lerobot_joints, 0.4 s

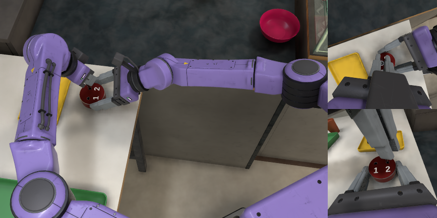R joints 68 -14 93 38 98 23 -44, 619 262 22, 37 80 -47, 91 -41 0, 69. L joints 89 46 86 68 -50 -84 -21, 644 268 72, 15 -32 -93, -90 -43 0, 13. Torso joints 682. Camera 64 312 920, 42 -19 -89, -44 -90 -2
{"right_j1.pos": 68.1, "right_j2.pos": -13.8, "right_j3.pos": 93.1, "right_j4.pos": 37.9, "right_j5.pos": 97.9, "right_j6.pos": 23.3, "right_j7.pos": -43.9, "right_grip.pos": 74, "left_j1.pos": 89.3, "left_j2.pos": 45.9, "left_j3.pos": 85.7, "left_j4.pos": 68.1, "left_j5.pos": -49.8, "left_j6.pos": -83.5, "left_j7.pos": -21.3, "left_grip.pos": 14, "t1.pos": 682.4}

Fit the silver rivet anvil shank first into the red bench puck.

{"right_j1.pos": 68.1, "right_j2.pos": -14.0, "right_j3.pos": 93.1, "right_j4.pos": 37.5, "right_j5.pos": 97.9, "right_j6.pos": 23.4, "right_j7.pos": -44.1, "right_grip.pos": 63, "left_j1.pos": 88.8, "left_j2.pos": 45.5, "left_j3.pos": 85.6, "left_j4.pos": 67.5, "left_j5.pos": -49.9, "left_j6.pos": -83.0, "left_j7.pos": -21.9, "left_grip.pos": 0, "t1.pos": 682.3}
